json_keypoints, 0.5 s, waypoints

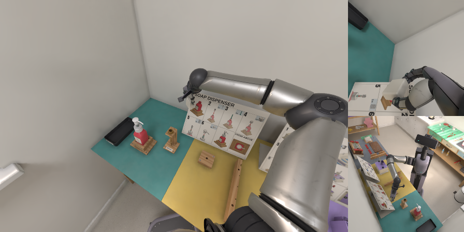R 583 -195 308, 5 -25 -97, 98 17 0, 42, tips 12 12 104, 20 66 105, 6 66 105, -8 36 47. Base. Head -12 46. Camera 130 -18 682, 68 -14 -72, -20 -98 0
{"arm": {"points": [576.6, -164.9, 424.1, 552.0, -200.7, 308.1, 613.1, -190.0, 308.4], "thumb": [12.1, 11.8, 104.3], "index": [19.7, 66.4, 105.4], "middle": [5.6, 66.4, 105.0], "ring": [-8.1, 35.8, 47.2]}, "base": [0.0, 0.0, 0.000], "head": [-0.202, 0.800]}

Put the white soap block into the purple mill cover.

{"arm": {"points": [512.3, -242.1, 453.5, 506.5, -280.6, 337.6, 548.0, -257.7, 337.6], "thumb": [12.8, 28.0, 101.5], "index": [18.9, 57.9, 104.4], "middle": [5.4, 57.9, 103.3], "ring": [-8.1, 35.1, 47.9]}, "base": [-0.2, -0.1, 0.000]}
